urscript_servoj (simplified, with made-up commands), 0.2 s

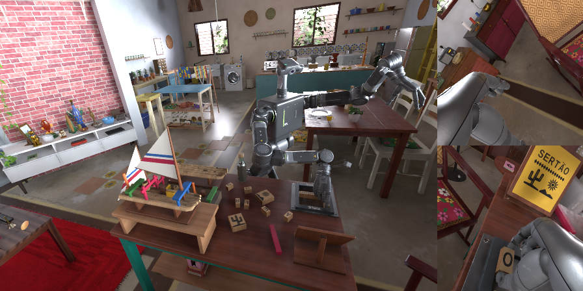R joints 69 44 -83 100 34 -99 119, 524 -284 970, 16 -1 -99, 47 -88 8, 25, tips 15 19 125, 15 72 125, 6 45 63, -10 43 56, -22 42 51. L joints 97 27 -46 74 55 -108 31, 568 208 1342, 0 0 -100, -100 0 0, 96, tips 15 12 123, 21 -106 124, 4 -106 125, -13 -107 122, -28 -104 102. Torso joints 386. Base. Camera 891 -1081 1710, -76 47 -45, 56 82 -10
right: servoj([1.2117, 0.7699, -1.4442, 1.7535, 0.5892, -1.7250, 2.0699])
right: rq_move(190)
right: set_thumb([0.015, 0.019, 0.125])
right: set_index([0.015, 0.072, 0.125])
right: set_middle([0.006, 0.045, 0.063])
right: set_ring([-0.010, 0.043, 0.056])
right: set_little([-0.022, 0.042, 0.051])
left: servoj([1.6988, 0.4737, -0.8030, 1.2973, 0.9629, -1.8807, 0.5450])
left: rq_move(0)
left: set_thumb([0.015, 0.012, 0.123])
left: set_index([0.021, -0.106, 0.124])
left: set_middle([0.004, -0.106, 0.125])
left: set_ring([-0.013, -0.107, 0.122])
left: set_little([-0.028, -0.104, 0.102])
set_torso([0.386])
set_base([0.000, 0.000, 0.0000])

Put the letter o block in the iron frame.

right: servoj([1.2170, 0.7752, -1.4398, 1.7564, 0.5929, -1.7286, 2.0633])
right: rq_move(185)
right: set_thumb([0.015, 0.017, 0.125])
right: set_index([0.015, 0.074, 0.125])
right: set_ring([-0.010, 0.041, 0.056])
right: set_little([-0.022, 0.042, 0.050])
left: servoj([1.6990, 0.4740, -0.8026, 1.2990, 0.9632, -1.8817, 0.5458])
